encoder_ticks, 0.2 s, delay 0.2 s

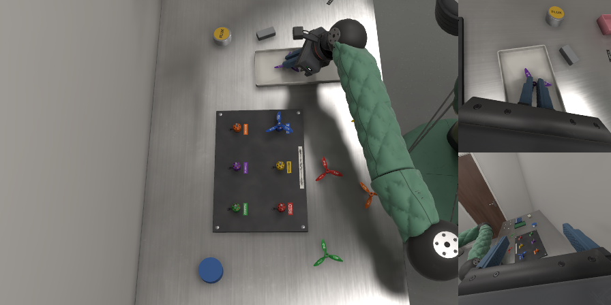R joints 70 127 -59 119 -3 42 -68, 460 -654 328, 81 57 -14, 57 -82 -4, 110. L joints 88 -15 -87 108 -125 71 61, 401 -501 27, 25 -60 -76, -92 -39 0, 10. Torso joints 473. Camera 989 9 1178, -23 -34 -91, -72 69 -8
2848,3490,1376,3398,2010,2521,1278,110,3053,1879,1055,3278,622,2861,2738,10,473

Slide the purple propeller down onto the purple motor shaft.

2849,3491,1373,3399,2010,2520,1276,110,3077,1888,1085,3275,656,2871,2726,7,475
